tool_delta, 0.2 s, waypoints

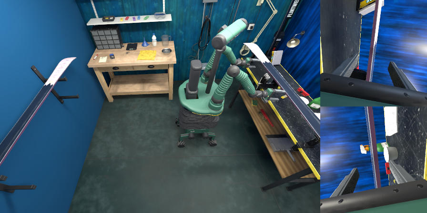R 1032 994 912, 99 14 0, -14 98 -11, 78. L 1027 994 1404, 99 13 2, 13 -98 -11, 78. Base. Camera 1176, -4 77 64, 100 5 0

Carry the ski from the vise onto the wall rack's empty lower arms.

R500500502502500501497 L500500502498500499497 B500500500
